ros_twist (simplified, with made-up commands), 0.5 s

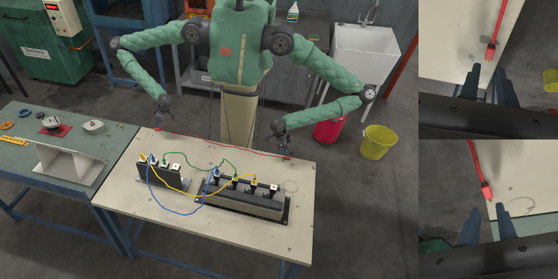R 346 -448 923, 4 -40 -91, 100 10 0, 25. L 366 392 922, 0 40 -92, -100 0 0, 25. Base. Camera 1519 291 2147, -66 -22 -72, -29 96 -2

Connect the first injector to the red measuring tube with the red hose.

right_twist: {linear: {x: 0.004, y: -0.011, z: -0.089}, angular: {x: 0.01, y: 0.00, z: 0.15}}
right_gripper: {position: 0.025}
left_twist: {linear: {x: -0.001, y: 0.012, z: -0.088}, angular: {x: 0.02, y: 0.01, z: 0.03}}
left_gripper: {position: 0.025}
cmd_vel: {linear: {x: 0.000, y: 0.000}, angular: {z: 0.000}}
